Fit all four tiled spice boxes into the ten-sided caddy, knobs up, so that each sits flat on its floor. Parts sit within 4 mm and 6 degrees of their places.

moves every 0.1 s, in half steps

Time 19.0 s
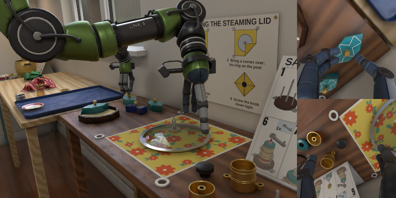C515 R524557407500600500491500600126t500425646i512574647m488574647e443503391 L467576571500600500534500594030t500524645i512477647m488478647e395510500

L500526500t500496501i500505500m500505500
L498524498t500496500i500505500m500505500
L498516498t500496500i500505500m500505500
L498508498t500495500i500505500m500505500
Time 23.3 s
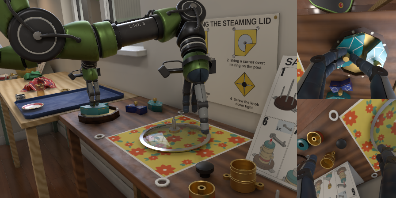C515 R524557407500600500491500600126t500425646i512574647m488574647e443503391 L436573517502600494455506589005t500514645i512493646m488491647e362515476

L500510500500502500500
L498510500
L498510500
L496510499
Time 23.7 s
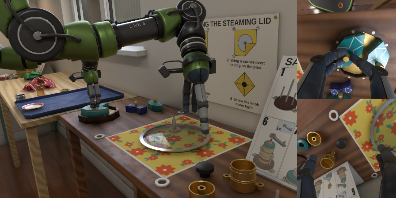C515 R524557407500600500491500600126t500425646i512574647m488574647e443503391 L436576517501600494456506589005t500514645i512493646m488491646e362515476

L498510500
L498510500
L498510500
L498510498
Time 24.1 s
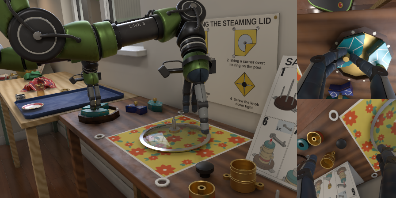C515 R524557407500600500491500600126t500425646i512574647m488574647e443503391 L436578517501600494456506590005t500514645i512493646m488491646e362515476

hold
hold
L498500500
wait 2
L498498500t500494498i500505498m500507497
L498496500t500501500i500501500m500501500
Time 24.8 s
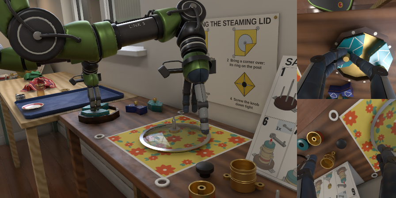C515 R524557406500600500491500600126t500425646i512574647m488574647e443503391 L436578517501600494456506590006t500515645i512492646m488491646e362515476

L498494500t500502500i500499500m500499500
L500490500t500502500i500497500m500497500
L500474500t500503500i500496500m500496500
L507456504500504500500t500508500i500487500m500489500
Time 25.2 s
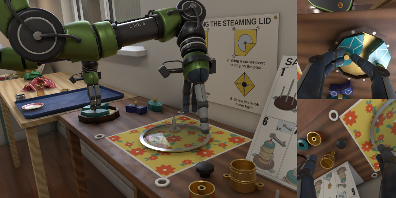C515 R524557407500600500491500600126t500425646i512574647m488574647e443503391 L437576517501600494456506590013t500518645i512489646m488488647e362515476

L530450512502512500500t500512500i500484500m500486500
L558456524502518500500t500508500i500487500m500489500
L586470536502524500500t500502500i500493500
L603482544502528498500i500498500
